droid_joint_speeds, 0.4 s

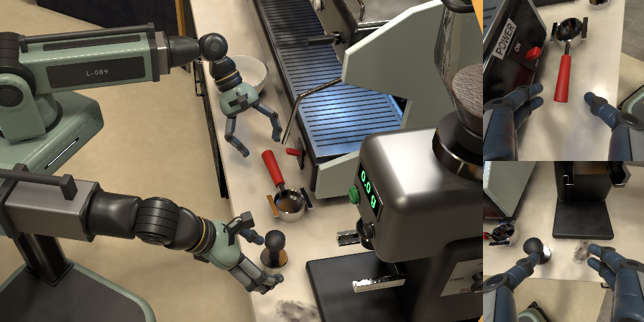R joints -18 91 103 23 -51 56, 670 114 118, 51 49 -71, 70 -72 0, 74, tips 0 -46 146, 12 45 147, -12 45 147. L joints 44 87 4 35 -69 -8, 498 426 66, 59 -17 -79, -62 -72 -31, 62, tips 0 40 145, 12 -39 146, -12 -39 146. Torso joints 666. Camera 905 -370 936, -35 60 -72, 87 49 -1

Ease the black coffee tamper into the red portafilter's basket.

[-0.24, -0.02, -0.055, -0.25, 0.14, 0.40, 0.41, 0.000, 0.000, 0.000, 0.000, 0.000, 0.000, 0.000, 0.000, 0.000, 0.00, 0.00, 0.000, 0.00, 0.00, 0.00, 0.50, 0.000, 0.000, 0.000, 0.000, 0.000, 0.000, 0.000, 0.000, 0.000, 0.000]
